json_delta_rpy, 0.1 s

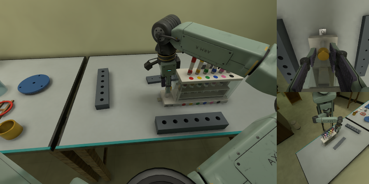R 653 100 93, 8 -15 -99, 88 47 0, 32. Base. Head 26 46. Camera 228 35 482, 62 30 -72, 44 -90 0

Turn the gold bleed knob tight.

{"arm": {"position": {"x": -0.8, "y": -0.9, "z": -0.2}, "rotation": {"roll": 0.3, "pitch": -0.4, "yaw": 4.6}, "grip": 0.15}}
